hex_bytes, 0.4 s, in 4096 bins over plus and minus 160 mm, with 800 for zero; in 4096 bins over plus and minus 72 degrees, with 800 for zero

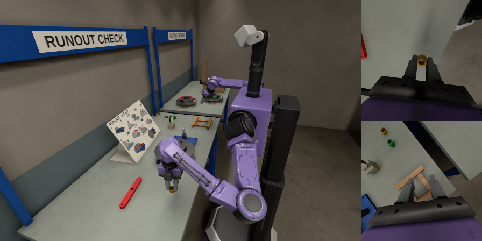R 173 515 1413, -33 87 37, 73 -1 68, 40. L -63 600 573, 0 100 0, 97 0 -23, 25. Base. Camera 1551, -2 43 90, 100 4 0

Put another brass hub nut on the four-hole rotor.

80080080080080080091B9DC7D76AA7F480863ED21800800800
